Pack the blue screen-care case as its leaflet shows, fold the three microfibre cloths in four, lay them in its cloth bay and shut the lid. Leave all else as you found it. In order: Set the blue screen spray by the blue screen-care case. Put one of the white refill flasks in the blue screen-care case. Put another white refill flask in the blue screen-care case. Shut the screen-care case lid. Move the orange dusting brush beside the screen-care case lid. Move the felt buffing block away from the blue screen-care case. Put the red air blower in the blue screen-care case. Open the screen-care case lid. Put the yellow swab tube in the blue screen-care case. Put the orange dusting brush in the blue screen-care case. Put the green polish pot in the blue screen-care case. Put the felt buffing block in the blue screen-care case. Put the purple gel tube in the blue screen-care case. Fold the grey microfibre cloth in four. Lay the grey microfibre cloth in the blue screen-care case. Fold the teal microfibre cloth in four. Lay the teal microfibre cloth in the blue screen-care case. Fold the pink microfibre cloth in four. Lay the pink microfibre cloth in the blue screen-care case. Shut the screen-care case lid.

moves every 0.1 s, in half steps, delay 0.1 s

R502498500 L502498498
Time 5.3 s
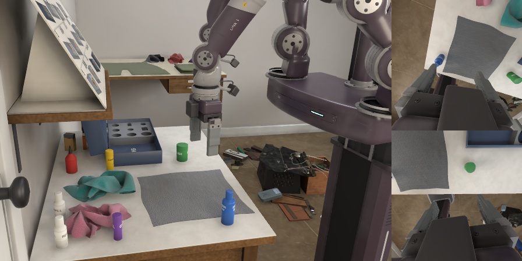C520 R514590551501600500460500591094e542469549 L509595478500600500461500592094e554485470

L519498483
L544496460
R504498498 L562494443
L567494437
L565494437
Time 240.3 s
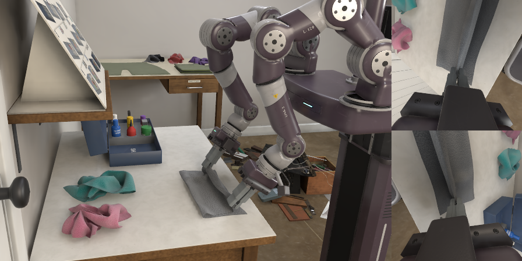C520 R514639535445580475421441483003e519530537 L530638478440580501577558528008e547525478

hold
hold
hold
hold
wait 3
R490486497502500498500 L488490496500500498500
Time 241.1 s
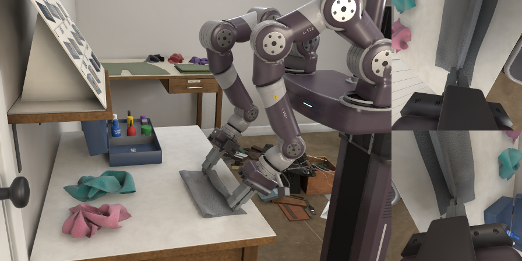C520 R514639535445580475422440482003e519531537 L531638479440580501577558528008e547526478

R477474493503500494500 L475482493499500494500
R471468492503500494500 L469478490499500492500
R471470492503500494500 L469476490499500494500
R471470492505500495500 L469476490497500494500
R471468492505500495500 L471478492497500494500
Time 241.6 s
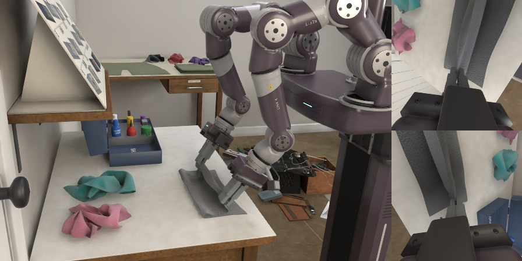C520 R508633533449583477419444481003e519520538 L524634477444583500579554528008e546519476

R471470492505500493500 L469478492499498494500
R469474492503502492500 L467480490499498492500
R465476491503502494500 L465482489499500492500
R465478491505500493500 L467484490499500492500
R463480491505500493500 L467486490499500492500
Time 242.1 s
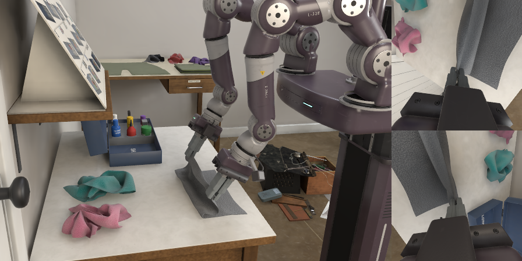C520 R499626531454586480416450480003e521508540 L515629474449586499583549528008e546511475

R463482491503500492500 L465488489497500492500
R463484491503500492500 L465488489497500490500
R465484491503500494500 L467488492499498492500
R479488493503500496500 L481492493
L494496497500500498500
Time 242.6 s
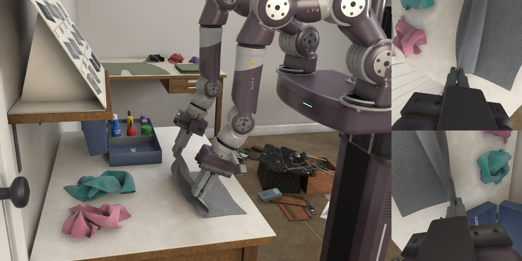C520 R489622528460590483413456478003e522502542 L505626472456590498586543528008e545507474

hold
hold
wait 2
R502500502
hold
hold
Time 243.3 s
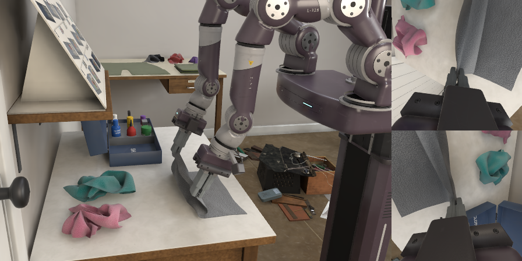C520 R489622528460590483413457478003e522501542 L505626471457590498586542527008e545507473

hold
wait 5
R517506506499500504500 L512504502499500504500
R533514510497500508500 L524510505499500508500
R539518511495500509500 L529512508500500512500
R539518511494500511500 L529512508500500512500
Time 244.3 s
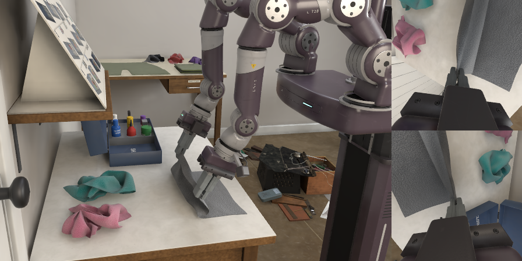C520 R493624529457588482414454478003e522503541 L508628472453588498585545527008e545508474

R537518511494500511500 L529514508501500510500
R537518511495500509500 L529514508501500510500
R537516511497500510500 L527512508501500510500
R537516511497500510500 L527512508501500510500
R533516510497500508500 L526512505501500508500
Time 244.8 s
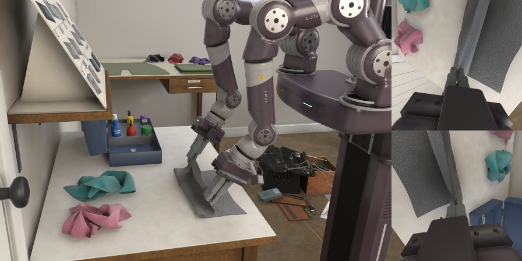C520 R503629532449583478419445480003e520512539 L515631474445583499580553528008e545514475

R529516508495500505500 L524512505499500506500
R527516508497500504500 L520510505499500506500
R527516510497500504500 L520510505501500506500
R527514508497500506500 L520510505
R527514508497500506500 L522510505501500504500
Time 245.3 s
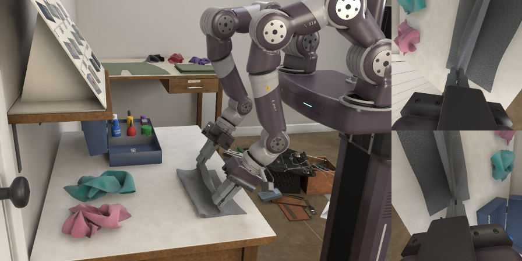C520 R510634534446580475421441482003e519522538 L520635476440580499577558528008e546520476

R527516508497500506500 L522510505501500506500
R527514510 L522512505501500506500
R529514510497500504500 L520510505499500506500
R527514508496500503500 L520510505499500504500
R518510504 L514506502
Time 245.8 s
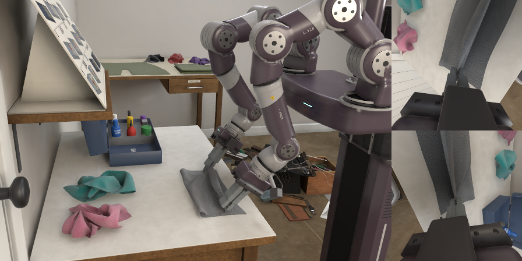C520 R517638536442577473424438484003e520532537 L525638477436577500574561528008e546526477

R506504503500500502500 L506502501500500502500
hold
L502498498500500500500
hold
hold
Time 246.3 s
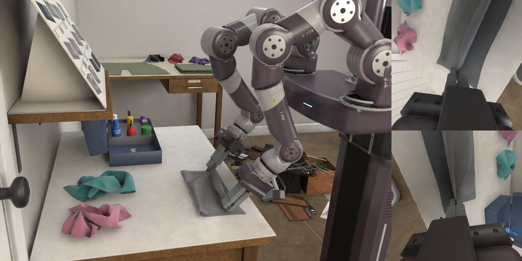C520 R518639536442576473424436484003e520536537 L526638477436576500573562528008e546528477

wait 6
R486488498502500498500 L490492497500500498500
R471478494503500494500 L481484493499500496500
R463474491505500495500 L475480493
R463474491505500495500 L475480493499498496500
R463472491505502495500 L475480493499498496500
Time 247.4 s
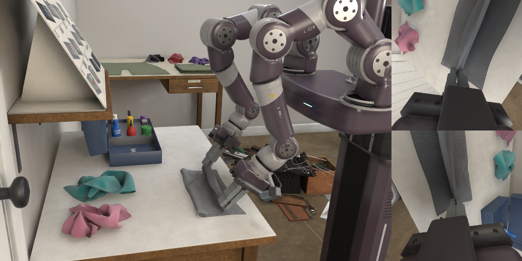C520 R513636535444578474423439483003e519528538 L523636476437578500575561527008e546524476

R465472491505502495500 L477482493499500496500
R465474491503500494500 L477484493499500496500
R463476491503500494500 L473486492499498496500
R461480491503500494500 L473488492499498496500
R459486489504500497500 L473490492499500496500
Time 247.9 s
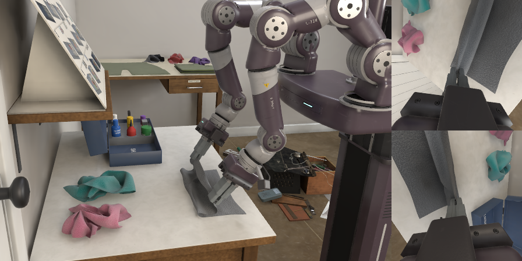C520 R503629532448582477420444481003e520514540 L516632475440580499577558528008e546517475

R459488489504500497500 L475492491499500496500
R459488489 L477494493499500496500
R463490491503502496500 L484496496
R469494492 L494498499
R486500496 L508504501
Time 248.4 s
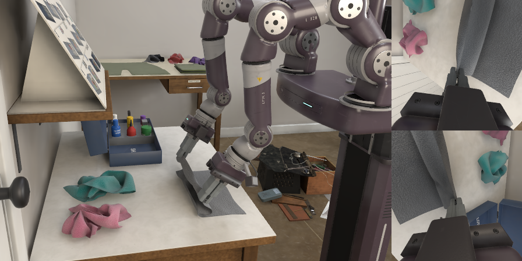C520 R492627529451585479418447480003e520508541 L509631473443582498579555527008e545514474

R506506503 L520506505499500504500
R523512507497500504500 L527508506501500504500
R535516511 L529510508501500504500
R541520513497500504500 L529512506501500504500
R541520513497500506500 L527510506501500506500
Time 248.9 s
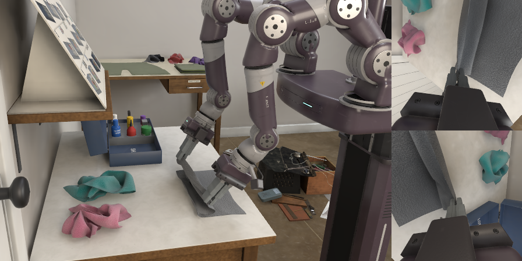C520 R494629529450584479418446480003e520511540 L514633474441581498577557527008e545517475

R539518511497500506500 L526508505
R535516511497500506500 L524508505499500504500
R533516510497500506500 L524508505
R531516510497500508500e493540495 L522508505502500502500
R531514508497500508500e493544495 L522510505502500502500
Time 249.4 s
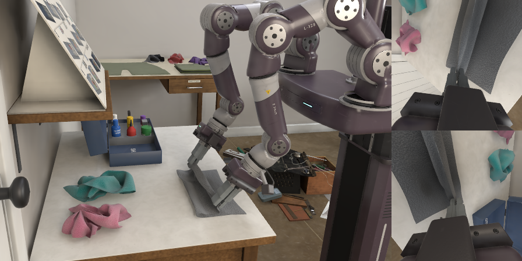C520 R503634532446581477421442482003e519520539 L520636475438578499575560527008e546522476

R531514508497500508500e495544493 L522510505501500504500
R531516508497500506500 L522508505
R529514508495500505500 L522506505502500502500
R519508507 L514504504500500502500
hold
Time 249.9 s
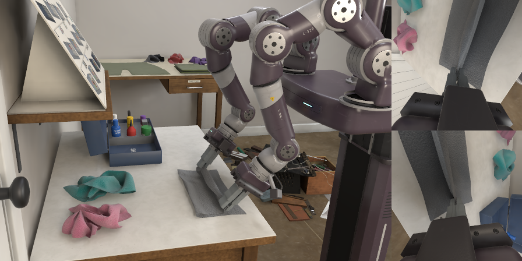C520 R511638534442577474424437483003e518531537 L525638477436577500574561528008e546527476

hold
hold
hold
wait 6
R502498502500500502511 L502498500500500500510
L502498500500500500506
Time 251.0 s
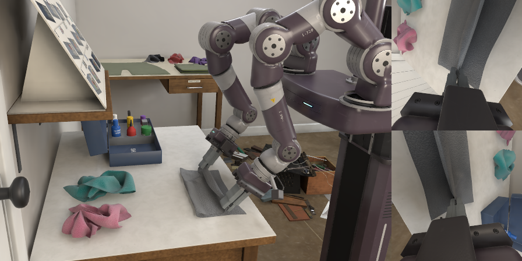C520 R511639534442577473424437484003e518532538 L525639477436577500574562528008e546527477

hold
L502498500
hold
hold
R506500501503500496512 L506500501500500498512
R514500502503500490500 L514500504501500492500
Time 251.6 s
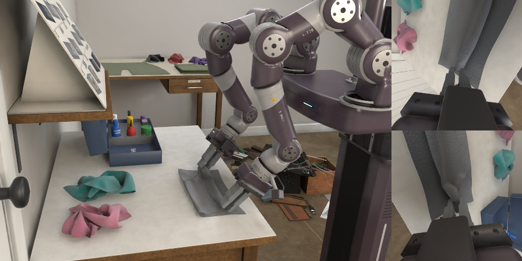C520 R512639535441576473425436484014e518533538 L526638477436577500574561528014e546527477

R520498505506500487509 L520498505502500486503
R524498505506500487500 L524498505502502484500
R526498505506500487500 L527500506500502484500
R527500506504500486500 L525500507500500486500
R527500506504498486500 L527500508502500486500
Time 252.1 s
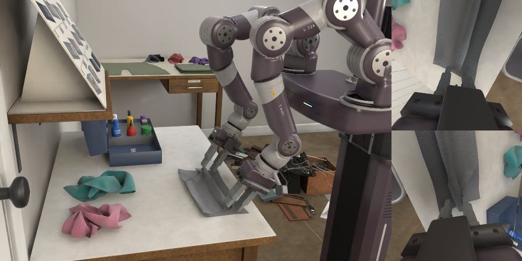C520 R517639536451584477418446481028e519528536 L531639478446584501581552528028e546524477

R527500508506498487500 L527500508502500486500
R525498507506500487503 L526496505500500486503
R523492507506500487500 L522490505500500486500
R515480506506500485503 L518482500500500484500
R509468507508500483500 L512468498500500482500
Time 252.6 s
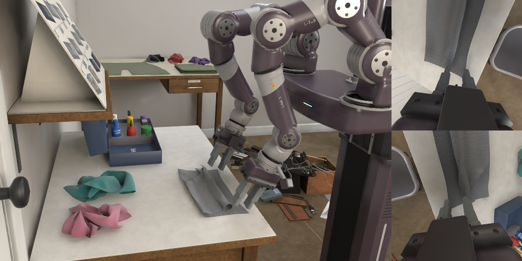C520 R523638538461590481412458478034e520524536 L537638480457590501587541528031e547519479

R505460507510500483503 L509460495499500480505
R505456507511500481500 L507456495499500480500
R505456509509500481503 L505456495499500480503
R503454508509500481500 L505454495499500480500
R501462506508500485500 L504462497500500482500
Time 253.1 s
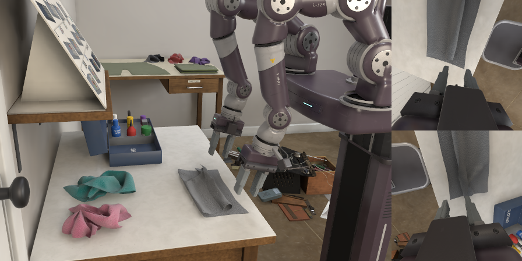C520 R524626540479597490406477475040e524502540 L539626478476597500593523528039e550501478

R501480504 L504480499499500490500
hold
hold
hold
hold
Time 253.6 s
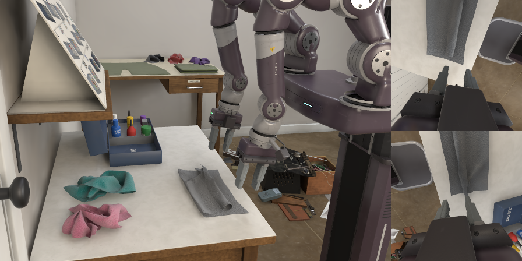C520 R524624540482598492405480474040e525498541 L539624478480598500594519528039e551498478

hold
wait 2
R477506493503502494500 L478506497501502496500
R451512486503502490497 L454514494499502490497
R438516482504502488500 L443518490500502488500
R440516484505502491500 L444516493500504488500
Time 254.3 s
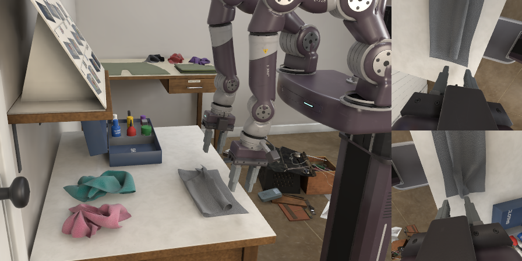C520 R518626538486599493404485475037e524499541 L533626477485599500595514527036e549499477

R453512488505502493500 L456512494499504490500
R467508490503500494500e496508499 L466508496501502494500e464512495
R471506490501500496500e500508502 L470506496501500496500e452508496
R471506492503502496497 L472508496499500494500
R473506494503502494500 L474508495499502494497
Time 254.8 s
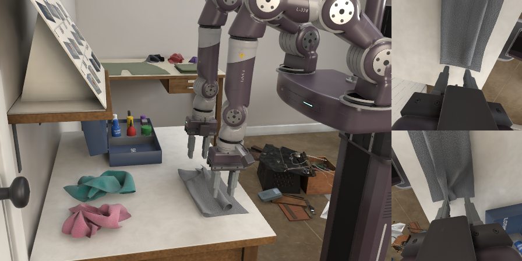C520 R506629535493600497403492476037e522502542 L522629475493600500597507525036e540503476

R477506493 L476506497501502496500
R477506493501500496500 L480504499503502496500
R479506493501500496500 L480506497501500496500
R477506493503500496500 L478508497501500496500
R475516493503500494500 L478516497501502496500
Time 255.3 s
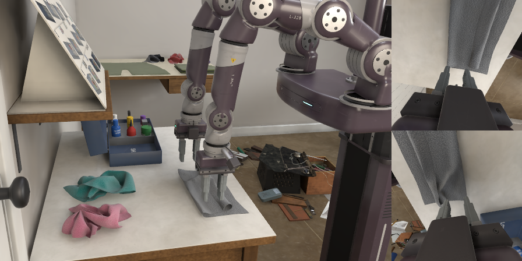C520 R500631533497600499403497476034e520506542 L516631475498600500597502524033e537507475

R477522493 L484522498
R486526496500502498500 L490526499
R496526499 L498526500498500500500
R502528500 L502526500
R502528500 L502524500
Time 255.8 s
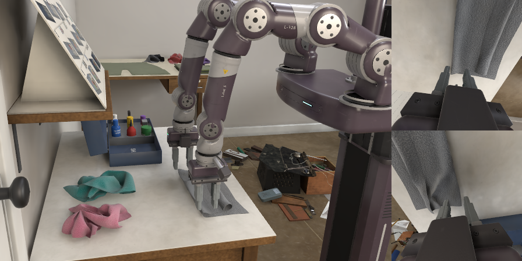C520 R495638532500600500403500477034e517513541 L513638474500600500597500523033e534513475

R502524500 L502520500
R502518500 L502514500
R502510500 L502510500
R502506500 L502506500
hold
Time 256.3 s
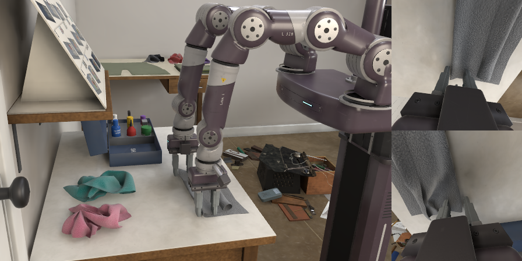C520 R495643532500600500403500477034e516519541 L513642474500600500597500523034e533518475

hold
hold
hold
R502502500
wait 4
R502502500500500500493 L502502500500500500493
hold
L500502500
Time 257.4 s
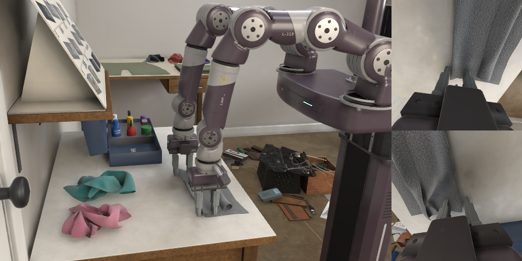C520 R495643532501600500403501477027e516519540 L513642474501600500597499523027e533519475

R500504500
hold
hold
R502504500500500502490 L500502500500500502490
R502504500500500502490 L500502500500500502490
hold
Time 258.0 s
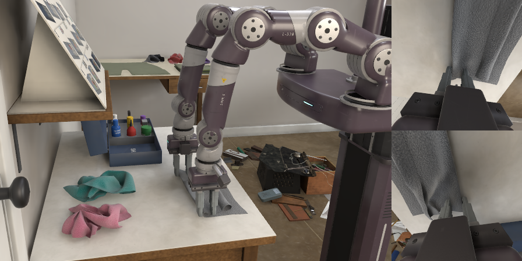C520 R495643532501600500403501477022e516519540 L513642474500600500597500523017e533519475

hold
R500504500498500502494 L502504500500500500494
hold
hold
R500504500500500500500
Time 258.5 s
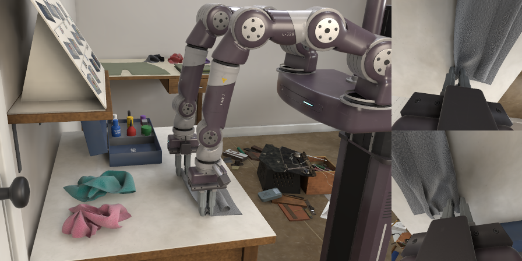C520 R496643532500600500403500477018e516519541 L513642474500600500597500523013e533519475

hold
hold
R500504500500500502494 L502504498500500500493
L502504498500500500493
R502504500500500500495
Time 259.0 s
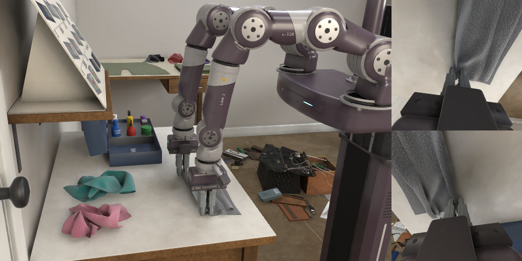C520 R495643532500600500403500477011e516519540 L513642474500600500597500523004e533519475

R502504500500500500495
R502504502500500500495
hold
hold
hold
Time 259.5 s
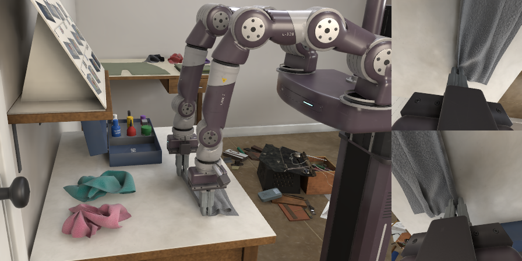C520 R495643532500600500403500477009e516519540 L513642474500600500597500523004e533519475

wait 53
R512482504 L512482502
R522460505 L520460503
R523446507 L524446503
R523442507 L524442505
R519442507 L520442505
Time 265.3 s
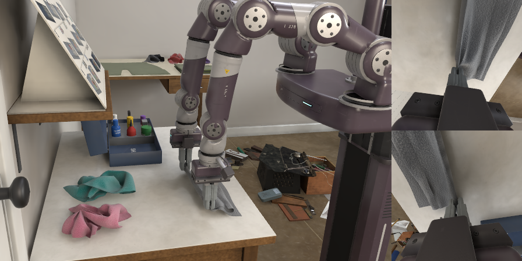C520 R498636533500600500403500477009e518512541 L515636475500600500597500523003e535511475

R518444504 L516444502
R514444504 L514444502
R512442504 L514442502
R511440506 L512442502
R511440506 L512442502
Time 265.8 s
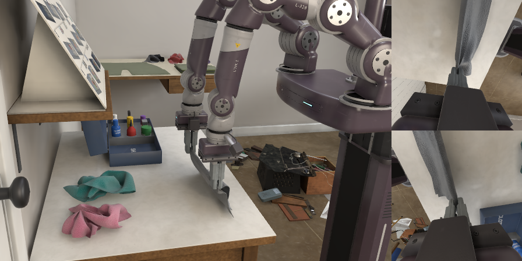C520 R502622534500600500403500477009e523498543 L519621476500600500597500523003e541497476

R511442506 L512442502
R511442506 L512442500
R511440506 L512444500
R510444503 L512446500
R508464503 L508466501
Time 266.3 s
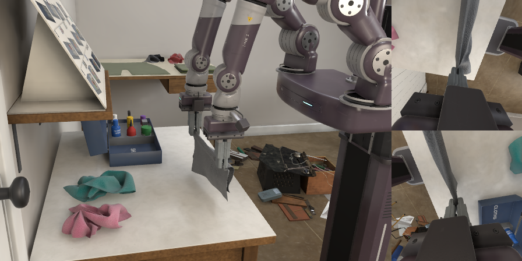C520 R504607534500600500403500477009e531485546 L522606476500600500597500523003e549485476

hold
L500498498
hold
hold
hold
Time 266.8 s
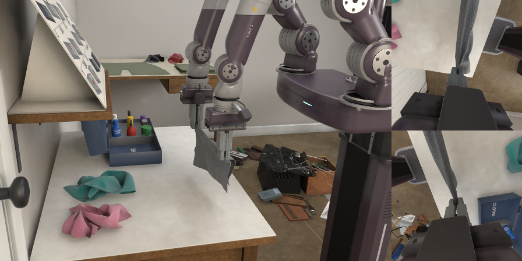C520 R505602535500600500403500477009e533482546 L522602476500600500597500523003e552481476

hold
hold
hold
hold
hold
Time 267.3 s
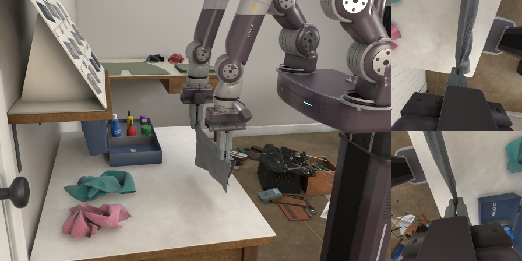C520 R505602535500600500403500477009e533482546 L523602476500600500597500523003e552481476

hold
hold
hold
hold
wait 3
R494516501 L496518497
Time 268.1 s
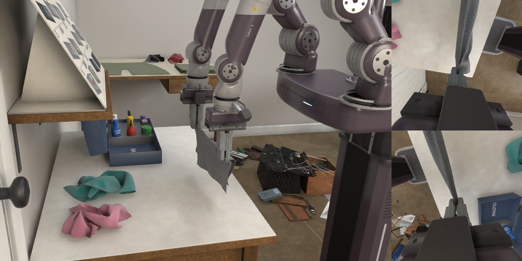C520 R505602535500600500403500477009e533482546 L523602476500600500597500523003e552481476

R488536500 L488538496
R482546498 L485548494
R480544497 L481546493
R478542497 L479542493
R476540497 L479540493
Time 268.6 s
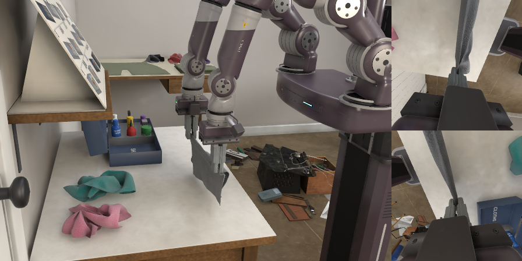C520 R501612534501600500403501477009e528490545 L518611475500600500597499523003e546489476

R472538496 L477540491
R471538494 L473542490
R471538494 L473540490
R470536496 L473538490
R470536496 L471538492
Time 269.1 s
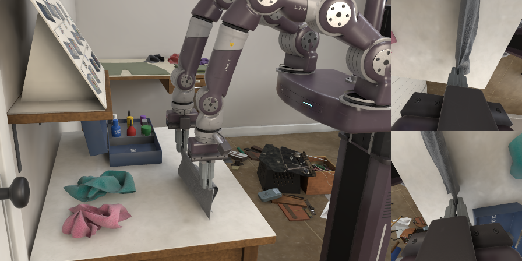C520 R494623532501600500403501477009e522501543 L511622473501600500597499523003e540500474

R468534496 L469536492
R466532496 L467534490
R465532493 L467534490
R463532493 L465532489
R462530495 L465532489
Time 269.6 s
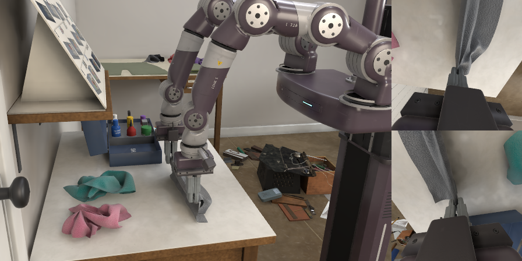C520 R485632530501600500403501477009e517512542 L502632472501600500597499523003e535511473

R462528495 L465530489
R465526493 L465530489
R471522494 L471524490
R474516497 L477518491
R476512497 L479512491
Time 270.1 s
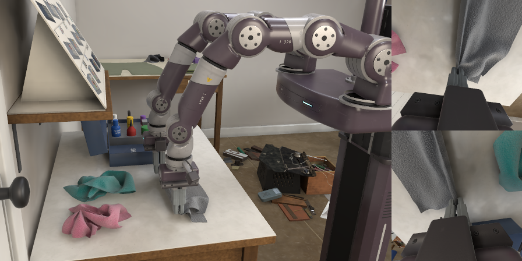C520 R476640528501600500403501477009e514524542 L493639469501600500597499523003e532523472

R480510497 L481512493
R488506500 L491508495
hold
L500498498
hold
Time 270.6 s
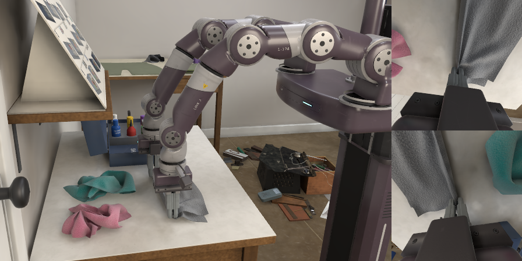C520 R472642527501600500403500477009e513530542 L490641469500600500597500523003e531527471

hold
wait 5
R502498502500500502517 L502500498500500500522
hold
hold
L502498500
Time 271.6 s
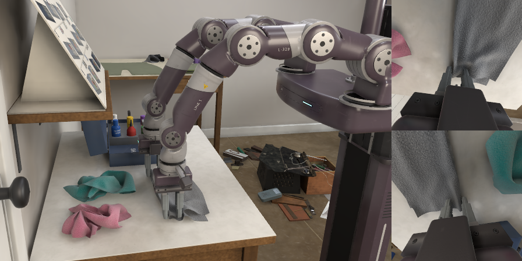C520 R472642527500600500403500477026e513529542 L490641468500600501597500523025e531528471

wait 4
R500496500
hold
hold
hold
R500488498500500500504 L500486500500500500504
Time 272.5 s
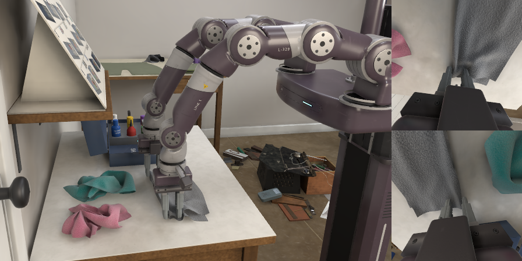C520 R472641527500600500403500477026e513529542 L490641468500600500597500523025e531528471

R498476498500500500508 L496476499500500500508
R496470499 L496472497
R496470501 L498472498
R499464508 L501464494
R498456512 L504456488
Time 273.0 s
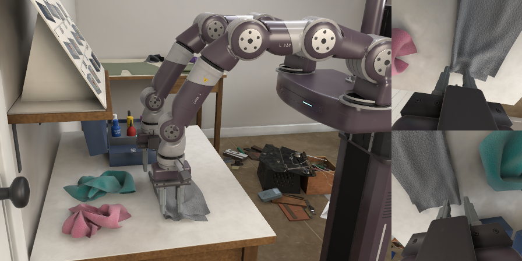C520 R471636527500600500403500477034e514525542 L489636468500600500597500523033e532524471

R500450518 L508450483
R501448520 L513448481
R503448523 L513446481
R503450521 L511450481
R502468514 L508468489
